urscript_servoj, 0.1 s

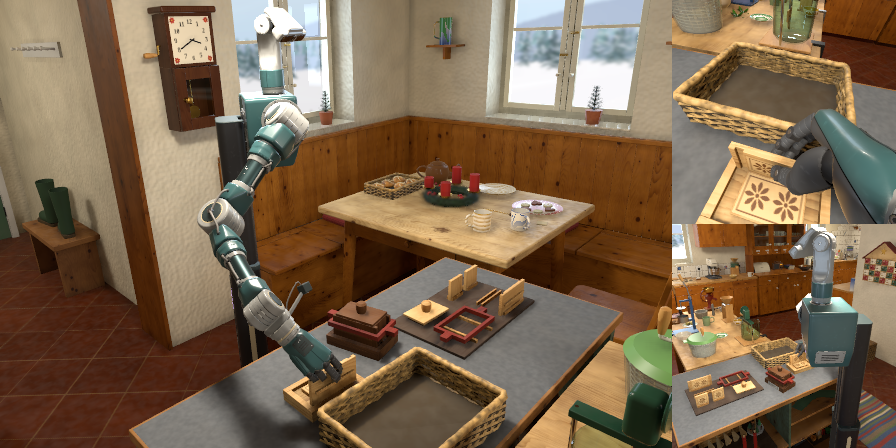R joints -48 24 62 67 99 -44 -23, 48 -656 887, 44 24 -87, 42 -91 -4, 5, tips 15 36 125, 25 56 126, 6 57 125, -10 43 56, -22 42 51. Torso joints 886. Base. Camera -170 -1648 1632, 22 91 -35, 97 -25 -4
servoj([-0.8297, 0.4151, 1.0888, 1.1627, 1.7359, -0.7629, -0.4038])
rq_move(241)
set_thumb([0.015, 0.036, 0.125])
set_index([0.025, 0.056, 0.126])
set_middle([0.006, 0.057, 0.125])
set_ring([-0.010, 0.043, 0.056])
set_little([-0.022, 0.042, 0.051])
set_torso([0.886])
set_base([0.000, 0.000, 0.0000])

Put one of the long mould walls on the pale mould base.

servoj([-0.8170, 0.4158, 1.0863, 1.1469, 1.7371, -0.7623, -0.4196])
rq_move(255)
set_thumb([0.018, 0.049, 0.121])
set_index([0.023, 0.049, 0.123])
set_middle([0.006, 0.052, 0.123])
set_ring([-0.010, 0.042, 0.056])
set_little([-0.021, 0.042, 0.051])
